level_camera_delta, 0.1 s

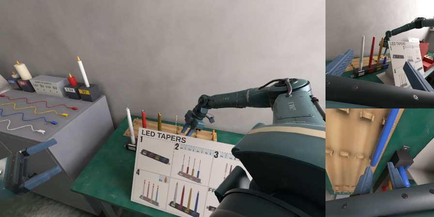R 120 522 520, -41 90 -11, 26 1 -97, 34. L -336 352 260, 80 -7 59, 59 5 -80, 110. Base. Head -39 34. Camera 612, 0 56 83, 100 0 0

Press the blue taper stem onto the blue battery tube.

R498502500494524507500 L500500500 B500500500
